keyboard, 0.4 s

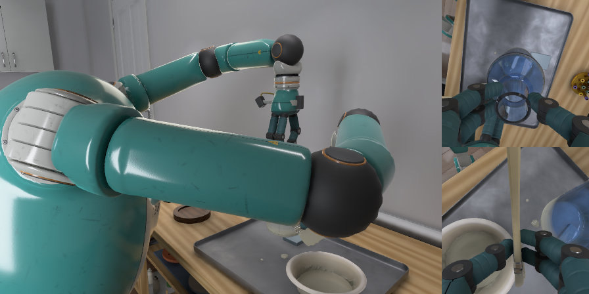R 177 304 632, -34 91 24, 10 -22 97, 1, tips 0 -8 145, 12 10 146, -12 10 146. L 154 167 742, -1 100 -1, 66 1 75, 26, tips 0 21 146, 12 -21 146, -12 -22 146. Base. Camera 447, -1 21 98, 100 3 0

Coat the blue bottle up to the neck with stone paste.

R> d15 f9 s59 i2 q2 j21 x1 L> f1 w1 e40 x15
